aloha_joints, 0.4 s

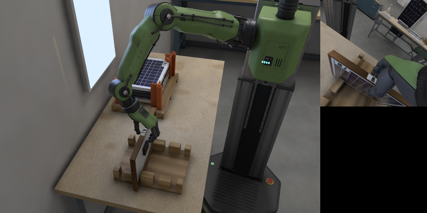R joints -58 139 76 59 49, 479 -386 190, 1 -15 -99, -15 98 -15, 36, tips 15 22 124, 21 73 125, 4 73 125, -13 73 122. Torso joints 713. Base. Camera 1172 -25 972, -71 -30 -64, -39 92 0
[-1.009, 2.424, 1.330, 1.031, 0.850, 0.37, 0.015, 0.022, 0.124, 0.021, 0.073, 0.125, 0.004, 0.073, 0.125, -0.013, 0.073, 0.122, 0.713, 0.000, 0.000, 0.000]

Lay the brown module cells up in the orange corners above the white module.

[-1.028, 2.429, 1.349, 0.979, 0.842, 0.38, 0.015, 0.021, 0.124, 0.021, 0.073, 0.125, 0.004, 0.073, 0.125, -0.013, 0.073, 0.122, 0.713, 0.000, 0.000, 0.000]
